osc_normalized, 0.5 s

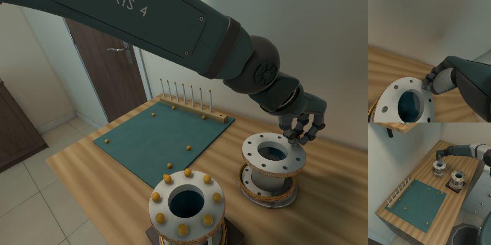R 755 -242 143, 13 -2 -99, 91 -38 13, 0, tips 15 39 124, 21 51 126, 4 54 125. Base. Camera 403 -362 425, 44 70 -57, 79 -61 -13

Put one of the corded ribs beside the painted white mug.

[0.001, 0.000, -0.049, 0.000, 0.000, 0.000, 1.00, 0.000, 0.000, 0.000, 0.000, 0.000, 0.000, 0.000, 0.000, 0.000, 0.000, 0.000, 0.000]
